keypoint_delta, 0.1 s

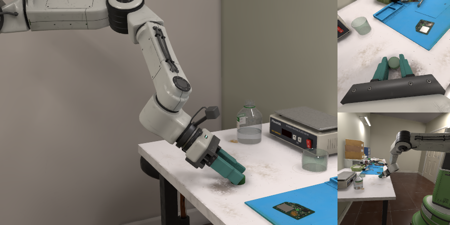R 141 420 987, 77 61 -19, -24 0 -97, 31. Camera 441, -1 26 96, 100 4 0

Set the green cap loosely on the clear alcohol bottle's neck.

R500495500492501471508501532
